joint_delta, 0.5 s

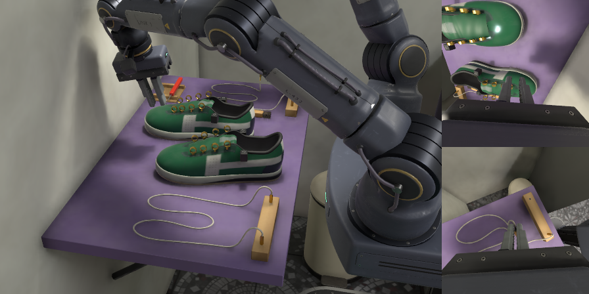R joints -30 33 -44 104 -25 67 -65, 378 -339 100, -32 -38 -87, -91 37 18, 5. L joints -20 62 10 45 -11 87 -55, 567 -40 129, -20 -19 -96, 97 8 -21, 14. Torso joints 473. Base. Camera 210 913 645, 18 -82 -54, -98 -22 0

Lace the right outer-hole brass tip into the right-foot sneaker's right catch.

R712553680249792608203495 L466543502464502495530500 T499
